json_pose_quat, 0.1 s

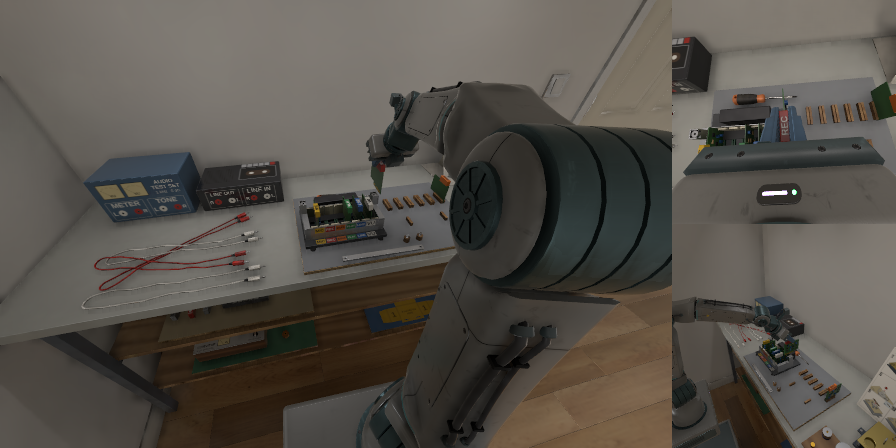R 594 -100 205, 69 2 -73, 3 -100 0, 12. Base. Camera 7 134 504, 75 -14 -65, -19 -98 0
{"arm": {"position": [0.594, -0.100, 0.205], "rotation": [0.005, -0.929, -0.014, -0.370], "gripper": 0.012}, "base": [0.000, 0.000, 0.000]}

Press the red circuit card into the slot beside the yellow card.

{"arm": {"position": [0.579, -0.044, 0.205], "rotation": [0.006, -0.929, -0.016, -0.370], "gripper": 0.000}}
